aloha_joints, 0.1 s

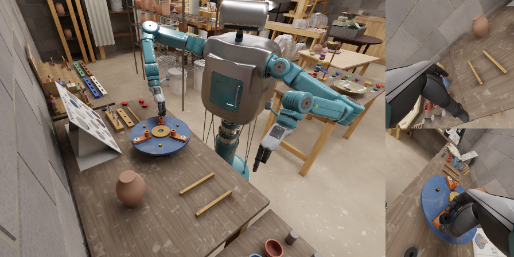R joints 126 58 -138 121 95 -26 -7, 436 -199 127, 1 -1 -100, 50 87 0, 34, tips 15 22 124, 24 71 125, 6 70 125. L joints 36 75 -16 120 64 -77 34, 473 387 212, 0 0 -100, -100 -1 0, 72, tips 15 12 123, 16 -106 124, 6 -44 74. Torso joints 288. Base. Camera 1003 504 706, -61 -51 -61, -66 75 3
[0.629, 1.311, -0.273, 2.091, 1.121, -1.345, 0.599, 0.75, 0.015, 0.012, 0.123, 0.016, -0.106, 0.124, 0.006, -0.044, 0.074, 2.195, 1.012, -2.404, 2.108, 1.659, -0.451, -0.124, 0.35, 0.015, 0.022, 0.124, 0.024, 0.071, 0.125, 0.006, 0.070, 0.125, 0.288, 0.000, 0.000, 0.000]

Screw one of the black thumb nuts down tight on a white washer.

[0.631, 1.311, -0.272, 2.091, 1.123, -1.346, 0.599, 0.75, 0.016, 0.011, 0.124, 0.016, -0.105, 0.124, 0.006, -0.044, 0.075, 2.011, 1.044, -2.171, 2.000, 1.954, -0.632, -0.636, 0.36, 0.015, 0.022, 0.124, 0.024, 0.072, 0.125, 0.006, 0.072, 0.125, 0.288, 0.000, 0.000, 0.000]
